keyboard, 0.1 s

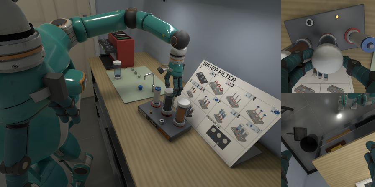R -132 221 163, 0 100 0, 4 0 100, 126, tips 0 -75 146, 12 74 147, -12 74 147. L 160 400 627, 0 100 0, -35 0 94, 43, tips 0 30 145, 12 -31 146, -12 -29 147. Base. Camera 571, 3 56 83, 100 -5 0

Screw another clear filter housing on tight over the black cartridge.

L> e12 x15
